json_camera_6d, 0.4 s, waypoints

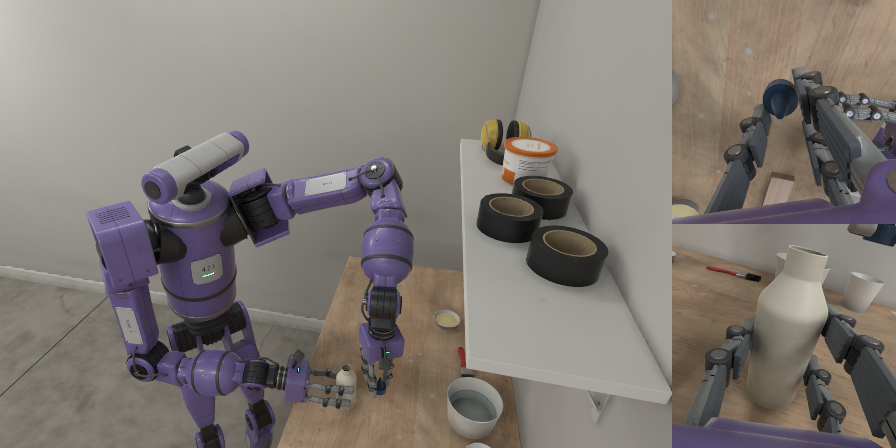R 25 454 1204, 99 14 3, -4 50 -86, 53. L 107 392 1086, 0 87 50, -98 11 -19, 29. Camera 1064, 0 -87 -50
{"right": {"position": [0.025, 0.454, 1.204], "rotation": [0.141, -0.854, -0.501, -0.044, 0.501, -0.865], "gripper": 0.053}, "left": {"position": [0.107, 0.392, 1.086], "rotation": [0.222, 0.486, -0.845, -0.975, 0.110, -0.193], "gripper": 0.029}}

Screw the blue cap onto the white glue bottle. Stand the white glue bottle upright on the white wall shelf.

{"right": {"position": [0.025, 0.454, 1.204], "rotation": [0.140, -0.852, -0.504, -0.044, 0.503, -0.863], "gripper": 0.045}, "left": {"position": [0.080, 0.366, 1.093], "rotation": [0.497, 0.442, -0.747, -0.867, 0.246, -0.433], "gripper": 0.020}}
